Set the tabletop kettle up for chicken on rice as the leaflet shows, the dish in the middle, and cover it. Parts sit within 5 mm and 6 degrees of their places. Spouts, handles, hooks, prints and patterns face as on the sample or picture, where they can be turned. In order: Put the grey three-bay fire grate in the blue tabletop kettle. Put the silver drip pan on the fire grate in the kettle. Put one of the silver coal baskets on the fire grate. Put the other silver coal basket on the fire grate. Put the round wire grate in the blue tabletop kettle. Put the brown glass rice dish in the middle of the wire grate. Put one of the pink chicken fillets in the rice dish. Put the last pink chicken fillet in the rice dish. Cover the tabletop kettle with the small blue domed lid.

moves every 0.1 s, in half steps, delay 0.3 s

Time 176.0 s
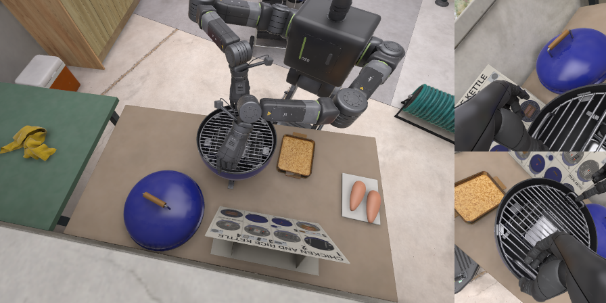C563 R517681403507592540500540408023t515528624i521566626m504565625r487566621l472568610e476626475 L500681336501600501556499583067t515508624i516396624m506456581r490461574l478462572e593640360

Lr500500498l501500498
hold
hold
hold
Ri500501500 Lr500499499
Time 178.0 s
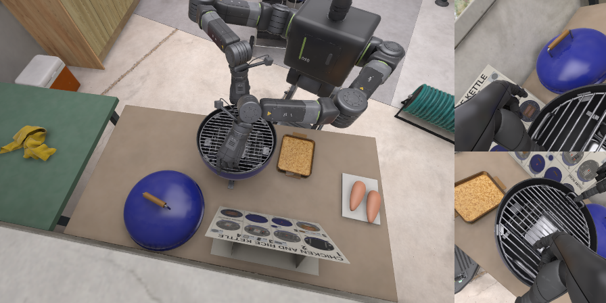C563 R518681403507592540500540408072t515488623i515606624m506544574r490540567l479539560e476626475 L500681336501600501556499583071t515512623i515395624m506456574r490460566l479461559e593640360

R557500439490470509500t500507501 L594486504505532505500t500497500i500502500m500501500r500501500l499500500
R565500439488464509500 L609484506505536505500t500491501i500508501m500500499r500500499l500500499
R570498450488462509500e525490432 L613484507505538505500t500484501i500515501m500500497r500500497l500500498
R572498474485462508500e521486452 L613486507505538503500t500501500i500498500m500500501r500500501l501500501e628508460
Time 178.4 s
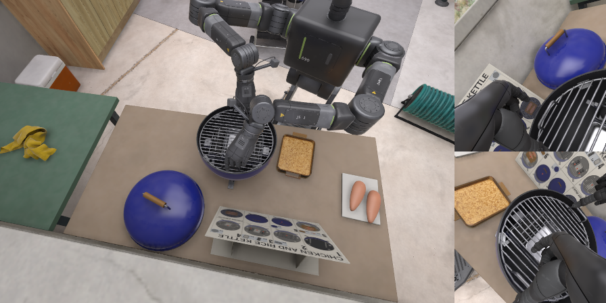C563 R524681394498593536511536407062t515493624i515596625m506544574r490540567l479539560e478625464 L512679336499600502567499574052t515500626i515409627m506456573r490460565l479461559e608640349

R576500498485462506500 L613488507507540502500t500498500i500501500m500500499r500499500l501500500e629508472
R579500522483462506500 L613490509507540502500t500512498i500487498m500500502r500500502l500500502
R583504537485462506500t500500499 L611500508507540502500t500502499i500497499l500499500
R580512542484464504500 L602516506507540502500t500495500i500504500m500500498r500500498l500500498
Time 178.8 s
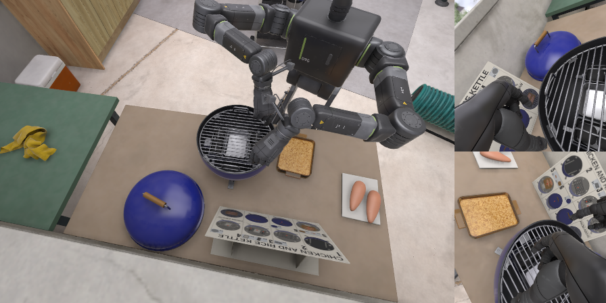C563 R538681387484596524534528410058t515497625i515596625m506544574r490540567l479539560e483622454 L534676337497600505584500554046t515495626i515411627m506457573r490460565l479461559e634642340

R577524537484464502500 L588534505507540502500t500504499i500497499m500500501r500500501l500500501
R571538528484462502500 L569560504508540500500r500500501l500501501
R568552516484462502500e513520460 L552582504508538500500t500507499
R563564505485462499500 L540596503508538500500
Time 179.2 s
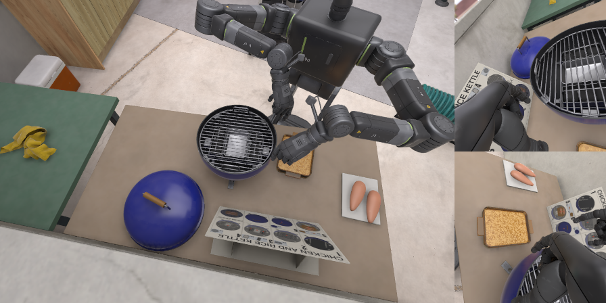C563 R554683394476597508556520419058t515497624i515596625m506544574r490540567l479539560e484622449 L555679339497599510596500529047t515496625i515411627m506457572r490460564l479461558e656648340

R560574500485462498500 L535604502506538501500i500499500
R557576496485462498500 L533606502506538501500
R557578496485464498500 L532606503506538501500e508544508
R558578494484464496500 L529602501506538501500e498540507
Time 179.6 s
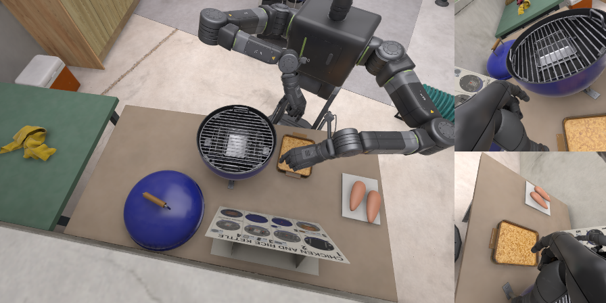C563 R567696395476597491575513436058t515497624i515596625m506544574r490540567l479539560e488629440 L564697340500599516600500502057t515502624i515404625m506457574r490460566l478461560e665658342

R556578494484462494500 L527592502504534499500
R552574495484464494500 L517572502502522500500
R547570497486468495500 L509550502
R533558498491478496500 L502526501500502500500
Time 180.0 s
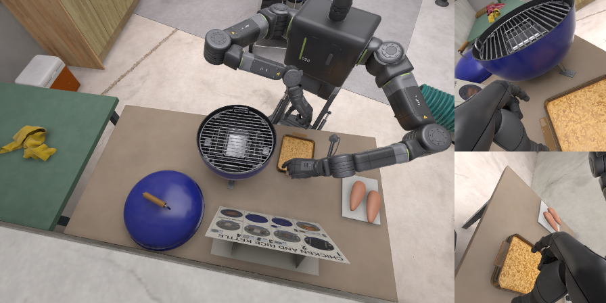C563 R579711393483595476590505457058t515497624i515596625m506544574r490540567l479539560e491644432 L570718340504598519597500477057t515503624i515404626m506457574r490460566l478461560e665667344

R516546500495488497500
R504526501
hold
R500502500
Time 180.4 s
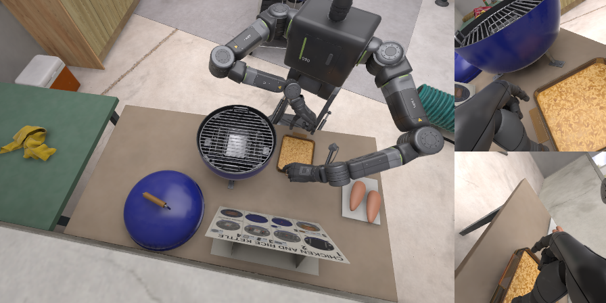C563 R586723392490594467596500472058t515497624i515596625m506544574r490540567l479539560e494655429 L572725340505598520596500473057t515503624i515404626m506457574r490460566l478461560e664670344

hold
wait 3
R499500502e500494500 L499500502
R497500503e500494500
Re500496500 L499500502
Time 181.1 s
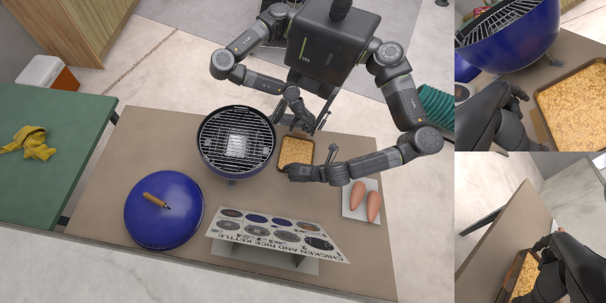C563 R587725392491594467596500472058t515497624i515596625m506544574r490540567l479539560e494657429 L572725340505598520596500473057t515503624i515404626m506457574r490460566l478461560e664670344

hold
hold
R500500502
R500508502 L500508502
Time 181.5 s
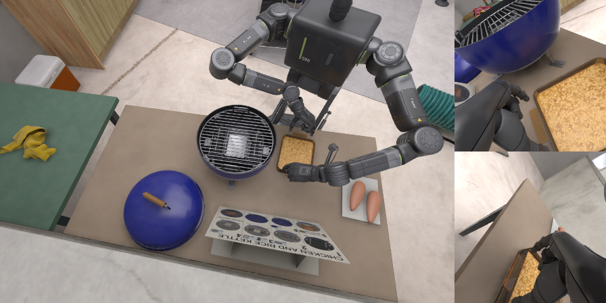C563 R586725392491594467596500472058t515497624i515596625m506544574r490540567l479539560e494656429 L571725340505598520596500473057t515503624i515404626m506457574r490460566l478461560e664670344

R500524502 L499524502
R500538502 L499538502500502500500
R500540502 L499542502
R500536502 L500536502
R500530502 L500530502
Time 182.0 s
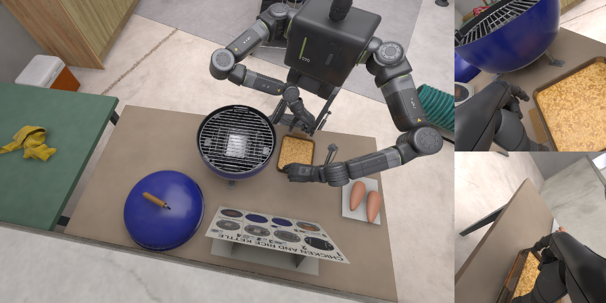C563 R586728392491594467596500472058t515497624i515596625m506544574r490540567l479539560e495660430 L571728340506598520596500472057t515503624i515404626m506457574r490460566l478461560e663672345

R500520502 L500520502
hold
hold
hold
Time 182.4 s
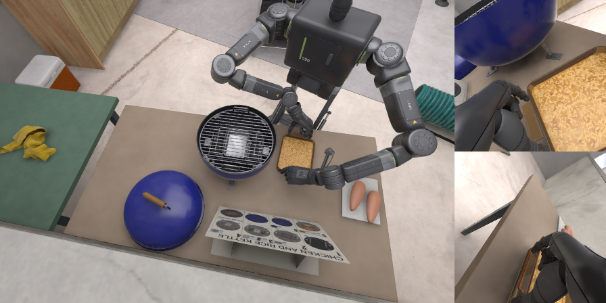C563 R586735392491594467596500472058t515497624i515596625m506544574r490540567l479539560e495665430 L571735340506598520596500472057t515503624i515404626m506457574r490460566l478461560e663675346

Rt500508500i500493500 Lt500494500i500505500
Rt500513500i500488500 Lt500489500i500511500
Rt500505501i500496501r500501499 Lt500488500i500511500
Rt500511500i500490500m500500498r500501498l500500498 Lt500498500i500501500
Rt500504500i500496500m500499500r500500499l500499500 Lt500492500i500507500m500500498r500500499l501499499
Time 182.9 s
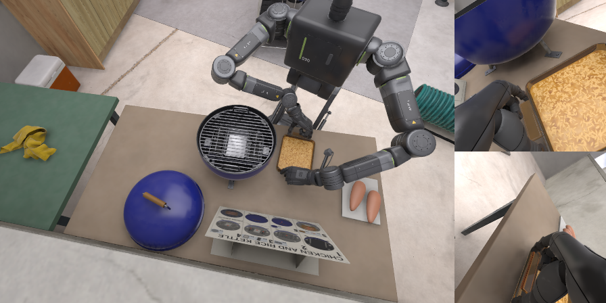C563 R586735392491594467596500472048t515504624i515589625m506544574r490540567l479539560e495665430 L571735340506598520596500472049t515497624i515409626m506457574r490460566l478461560e663675346

Rt500505500i500495500m500500499l500500499 Lt500485499i501514499m500500497r500500497l501500497
Rt500510500i501491500m500500498r500500498l500500498 Lt501480498i502519498m500500497l501500497
Rt500517499i501484499m500500497r500500497l501500497 Lm500500497r500500497l501500497
Rm500500497r500500497l501501497 Lt501485499i501514499m500500497r500500497l501500497
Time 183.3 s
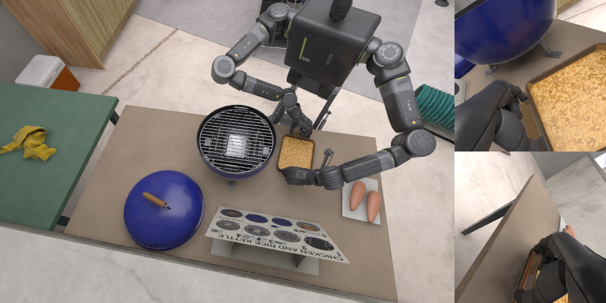C563 R586735392491594467596500472040t515509624i515585626m506543574r490540565l479539559e495665430 L571735340506598520596500472038t515490624i515417626m506457573r490460565l479461558e663675346

R500500502t500519498i501482498m500500497r500500497 Lt500489499i500509499m500500497r500500497
Rt500515498i501485498m500500497r500500497l501501498 Lt500492500i500506500m500500497r500500497l500500498
Rt501512499i501488499m500500497r500500497l500500498 Lt501494500i500504500m500500497r500499497l500499498
Rt500509500i500492500m500500497r500500497l500500498 Lt501496500i500503500r500499499l500499499
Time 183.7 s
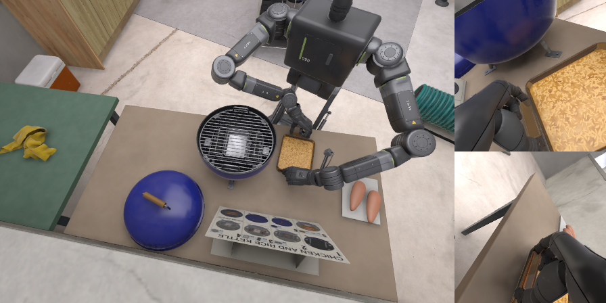C563 R586735392490594467596500472037t515511625i515583625m506544570r490540562l479540556e495665430 L571736340506598520596500472036t515488624i515418625m506456569r490460561l480461555e663675346

Rt500507500i500495500m500500497l500500498 Lt501497500i500503500r499498500l500499500
Rt500505500i500497500m500501498r499501499l500501499 Li500502500m500500502r499499502l500500502
R500496502t500504500i500498500m500501500r499502500 L500494500t500498500m500500503r500500502
R500488502i500497500m500500502r500501501l500500501 L500488500t500496500i500503500m500500503r500500502l500500502
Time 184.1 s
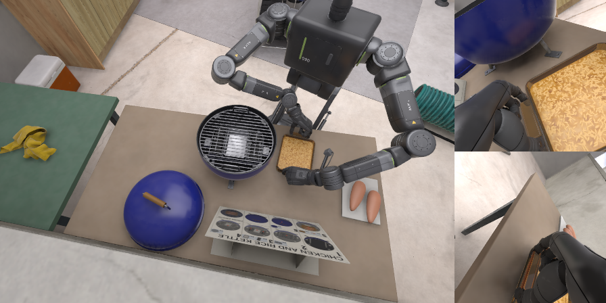C563 R586735392490594467596500472038t515510625i515583625m506544566r491540559l479540553e495665430 L571735340506598519596500472038t515489624i515416625m506456566r490459559l479460553e663675346

R500482502t500506500i501494500 L500482500t500495500i500506500
R500480502t500509500i501491500m501500500r500501500 L499478502t501492500i501508500m500500499r500499499l500500499
R500484502t500512499i501488499m500501498r500501498l500501499 L499482502t501491499m500500497r500499498
R500488502m500500497l500501498 L500488502r500500497l500499498
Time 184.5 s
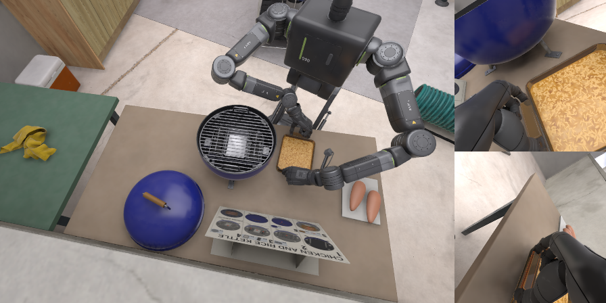C563 R586734392491594467596500472039t515510625i515584625m506544566r490541559l478541553e495664430 L571734340506598520596500472039t515490625i515416625m506457569r490459561l478460555e663674346

Ri500490499m500500497r500501498 Lt501492500m500499498r500499498l500499498
Rt499509499i500492500 Lt501494500i500506500
Rt499507499i500494500 Lt501496500i500504500l501500500
R499496502t499504500i500497500m500500501r500500501 L498494500m500500501r500501501l501501501
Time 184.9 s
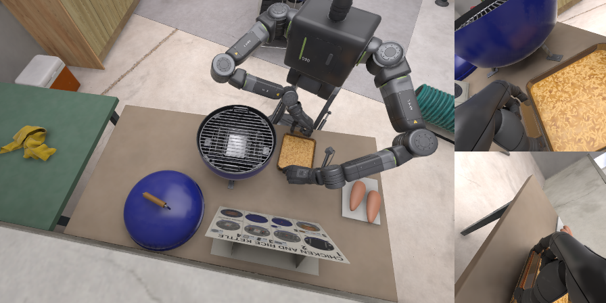C563 R586732392491594467596500472038t516511625i516582625m506544564r490542557l478541552e495662430 L571732340506598519596500472037t515489624i515417625m506456566r490458559l478459553e663673345

R499480502t499503500i500497500m500500503r500499502l501499502 L498478500t500495500m500501502r500501502l501501502
R499460502500498500500t499503500i499498500m500500504r500499503l501499503 L500458502498498500500t500494500i500505500e509476494
R491430504500490500500t500505500i500496500m500500504r500499503e491416496 L510430500498488500500t500493500i500506500e528462495
R481410507500480500500t500507500i500494500m500500502e487374505 L520408497500478500500m500500499r500500499l500500499e543454500
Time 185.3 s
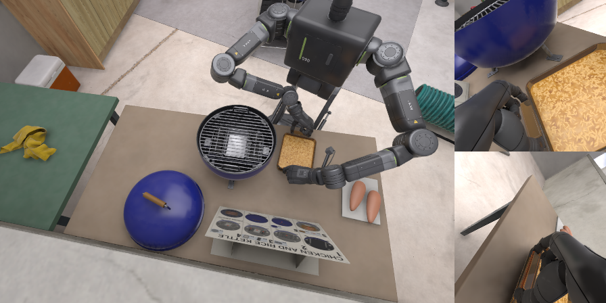C563 R586731392491594467596500472039t516510624i515584625m507544564r490543557l478541552e495661430 L571731340506598520596500472039t515490624i515416625m506456566r490458559l479460553e663673345

R475402508500472500500t500509500i501492500m500500499r499500499l500500499e492346516 L526400496500474500500i500507500m500499499l500499499e548452503
R473402509500470500500i500492500m500500497r499501498l500501498e507330527 L528402497500472500500t501493500m500499498e549454507
R473410507500474500500r500501497e516344533 L527410500500472500500r499499499l500499499e545460507
R476418502500478500500m500500498l500501498e504402540 L523418501500476500500e537464507
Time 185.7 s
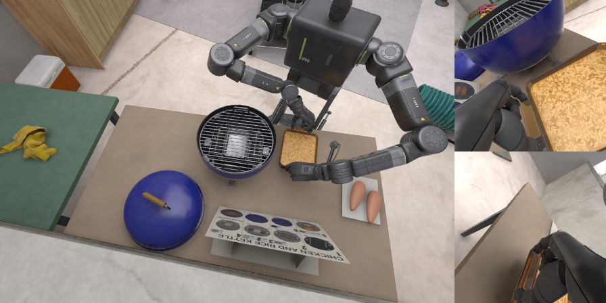C563 R583715392494594466599500484039t516510624i515584625m507544568r490541560l479540554e493640431 L574715339503598519599500484038t515489625i515416625m506456567r490459560l479460554e670665345

R480428501500480500500e475482541 L521428501500478500500e531470507
R478424501500478500500e457532542 L519426502500478500500t501492500r500500499e531468509
R468412504502472500500e455544544 L522412507500472500500e518480508
R456400505502464500500e461534544 L521398511500466500500e534460512
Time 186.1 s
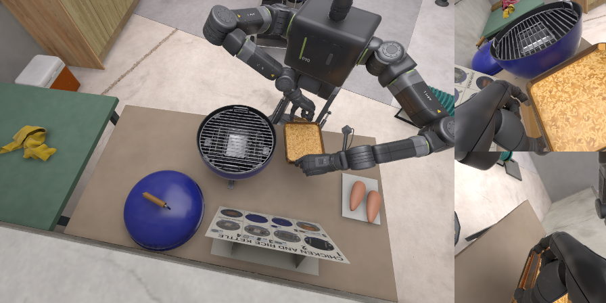C563 R579700393499594465600500499039t516510625i515584625m507544565r490542558l478541552e492620439 L579700339500598520600500499039t515490625i515417625m506456566r490458559l478459553e678657346

R437402511502460500500 L512402524500462500500
R418418518500458500500 L495416536500460500500t502491499i501508500m500500499l500500499
R399446527500460500500 L473444548502460500500t502490499i501509500m500500498r500499499
R388468532500462502500t499508499m500501499r499501499e471524559 L454466557500462502500r500499498
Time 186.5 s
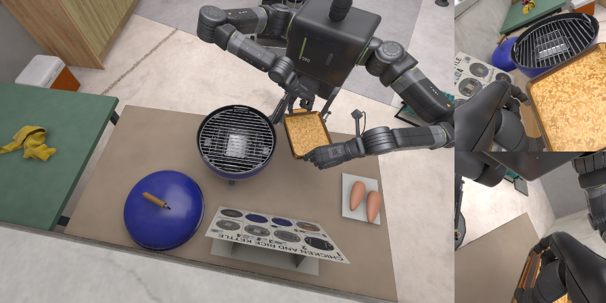C563 R570680393508594466597500523039t516510625i515584625m507544564r490542557l478542552e484627448 L583680341495598519597501523038t515490625i515416625m506456566r490458558l478459553e684650349

R385486534502466501500e475524558 L443486561500466500500t501491500
R383496535502466501500e480522552 L440494566500466500500t501493500i500507500
R381506535502466501500e483526547 L435502570502466500500t501494500i500506500m500500501r500500501
R381508533500466502500e488516542 L433506570500466502500r500501501l501500501
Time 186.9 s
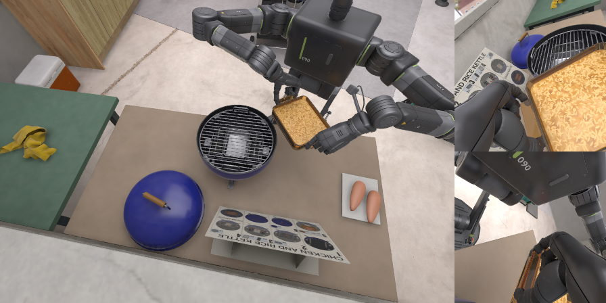C563 R550671398517594469588500548039t516510624i515583625m507545564r490543557l478542552e477633460 L575672351490598517588501547038t515489624i515417626m506456564r490457557l478459552e677646345

R380512531500468502500t499506500i501494500m500499501r500499501e492514533 L431508572500466500500t501492500
R382514531503468503500t498505500i500495500l501499501e494508526 L434510574500466500500i501507500
R388518530503468503500m500499502r500499502e497502519 L434512574500466500500t502491499i501508499
R397518525501470504500l501499502 L438514567500470502500m500500499r500499499l500500499
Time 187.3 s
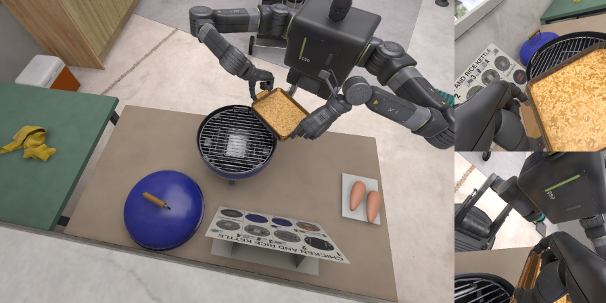C563 R529672404523593472576500565039t516510624i515583626m507545563r489543557l478542552e474637469 L563673363487598515577501564039t515490625i515416626m506456565r490458557l478459552e657642340

R420514520501476504500t499508500i500493500l500500501 L449510554500476502500
R448510515503482503500t499509500r500500499l500501500 L468506537500484500500t502492500i500507500
R475504508i500492500m500501499r500501498l500501499 L486500520500492500500t501494500i500505500m500500501r500500501l500500501
Rm500501498 L498498507t501496500i500503500m500500502r500501502
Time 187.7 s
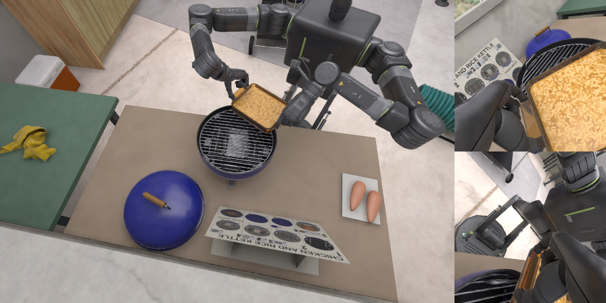C563 R506676410528593478560500580039t516510624i515583626m507544565r490542559l479540553e474639472 L548677378484598512560500580038t515489624i515417625m506456564r490457557l478459552e631640341

Rt499509499i501491499l500500499 Lt501496500i500502500m500501504r500501503l501501503
Rt499511499i501489499r500500499l500500499 Lt501497500m500501504r500501503l501501503
Rm500500499 Lm500500504r500501503l501501503
Rt499510500i500492500 Lt501496500i500504500
